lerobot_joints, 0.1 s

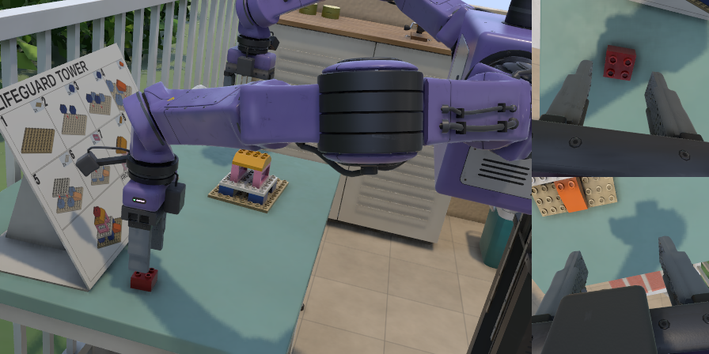R joints 118 37 55 96 -44 -85 -14, 526 -174 148, 0 0 -100, 100 -4 0, 74. L joints 103 59 59 97 -61 -83 -114, 513 325 57, 0 0 -100, 13 -99 0, 54. Torso joints 694. Base. Camera 221 988 515, 18 -90 -40, -96 -26 14
{"right_j1.pos": 117.7, "right_j2.pos": 36.8, "right_j3.pos": 55.5, "right_j4.pos": 96.2, "right_j5.pos": -44.0, "right_j6.pos": -85.4, "right_j7.pos": -13.5, "right_grip.pos": 78, "left_j1.pos": 103.4, "left_j2.pos": 59.5, "left_j3.pos": 59.4, "left_j4.pos": 97.2, "left_j5.pos": -61.3, "left_j6.pos": -83.3, "left_j7.pos": -113.8, "left_grip.pos": 57, "t1.pos": 693.6, "forward.pos": 0.0, "left.pos": 0.0, "turn_left.pos": 0.0}

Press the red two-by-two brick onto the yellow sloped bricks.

{"right_j1.pos": 116.8, "right_j2.pos": 39.5, "right_j3.pos": 55.5, "right_j4.pos": 89.6, "right_j5.pos": -42.6, "right_j6.pos": -89.0, "right_j7.pos": -20.4, "right_grip.pos": 78, "left_j1.pos": 103.4, "left_j2.pos": 59.5, "left_j3.pos": 59.4, "left_j4.pos": 97.2, "left_j5.pos": -61.2, "left_j6.pos": -83.4, "left_j7.pos": -113.8, "left_grip.pos": 57, "t1.pos": 693.1, "forward.pos": -0.1, "left.pos": 0.0, "turn_left.pos": 0.0}
